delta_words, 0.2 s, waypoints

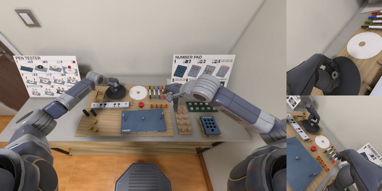R 138 461 329, 0 100 0, -34 0 94, 96, tips 15 -12 123, 21 106 124, 4 106 125, -13 107 122, -28 104 102. L -204 608 530, 0 100 0, -34 0 -94, 17, tips 15 -30 124, 24 -62 125, 6 -64 126, -10 -40 59, -21 -40 53. Base. Head 0 52. Camera 673, 0 79 62, 100 0 0

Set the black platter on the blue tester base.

R right 0 L right 28 up 21 near 31 ccw 1 close 15t502479493i498509497m500512495r500499498l500499499 B500500500
